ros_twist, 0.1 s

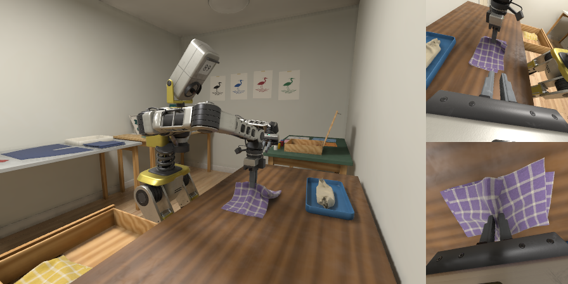R 419 -15 875, 0 0 -100, 7 100 0, 11. L 391 267 967, -1 -87 -50, -100 1 0, 14. Base. Camera 666 -860 1203, -46 87 -17, 89 46 0

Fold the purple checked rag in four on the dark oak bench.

right_twist: {linear: {x: 0.000, y: 0.000, z: -0.033}, angular: {x: 0.00, y: 0.00, z: 0.00}}
right_gripper: {position: 0.008}
left_twist: {linear: {x: 0.000, y: 0.000, z: 0.000}, angular: {x: 0.00, y: 0.00, z: 0.00}}
left_gripper: {position: 0.014}
cmd_vel: {linear: {x: 0.000, y: 0.000}, angular: {z: 0.00}}
